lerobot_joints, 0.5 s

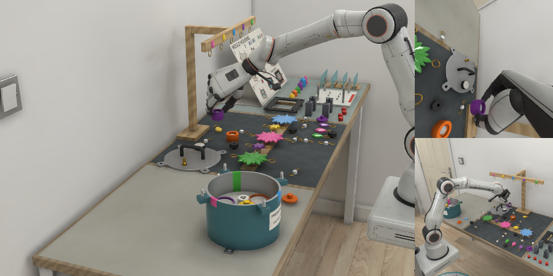R joints 15 22 92 40 38 -128, 784 -104 139, 47 -32 -82, 55 83 0, 22, tips 20 35 176, 21 93 178, 9 64 89, -14 61 80, -31 59 72. Torso joints 374. Base. Camera -49 1576 790, 43 -82 -37, -89 -45 -3
{"j1.pos": 14.8, "j2.pos": 22.1, "j3.pos": 91.6, "j4.pos": 40.2, "j5.pos": 38.5, "j6.pos": -128.0, "grip.pos": 16, "thumb_x.pos": 20.5, "thumb_y.pos": 35.1, "thumb_z.pos": 176.3, "index_x.pos": 21.2, "index_y.pos": 93.3, "index_z.pos": 178.0, "middle_x.pos": 9.3, "middle_y.pos": 64.5, "middle_z.pos": 88.5, "ring_x.pos": -14.5, "ring_y.pos": 60.8, "ring_z.pos": 79.6, "little_x.pos": -31.0, "little_y.pos": 59.2, "little_z.pos": 72.3, "t1.pos": 374.3, "forward.pos": 0.0, "left.pos": 0.0, "turn_left.pos": 0.0}

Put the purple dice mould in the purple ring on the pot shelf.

{"j1.pos": 5.1, "j2.pos": 10.3, "j3.pos": 103.8, "j4.pos": 40.5, "j5.pos": 39.1, "j6.pos": -128.6, "grip.pos": 5, "thumb_x.pos": 22.3, "thumb_y.pos": 51.7, "thumb_z.pos": 172.7, "index_x.pos": 23.2, "index_y.pos": 78.8, "index_z.pos": 173.6, "middle_x.pos": 9.3, "middle_y.pos": 64.5, "middle_z.pos": 88.4, "ring_x.pos": -14.8, "ring_y.pos": 61.3, "ring_z.pos": 79.2, "little_x.pos": -30.3, "little_y.pos": 59.1, "little_z.pos": 72.3, "t1.pos": 374.3, "forward.pos": 0.1, "left.pos": 0.1, "turn_left.pos": 0.0}
